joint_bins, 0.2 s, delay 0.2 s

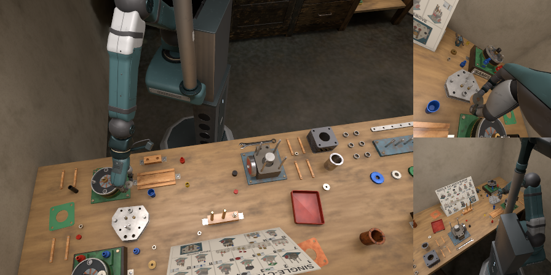R joints -90 35 107 -1 0, 41 590 152, 0 2 -100, -1 100 2, 13, tips 15 27 124, 15 63 125, 7 45 62. Torso joints 674. Base. Camera -323 785 1014, 15 -47 -87, -96 -30 -1

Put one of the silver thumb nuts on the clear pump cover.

128 128 128 128 128 0 128 128 128 128 128 128 128 128 128 128 140 128 130
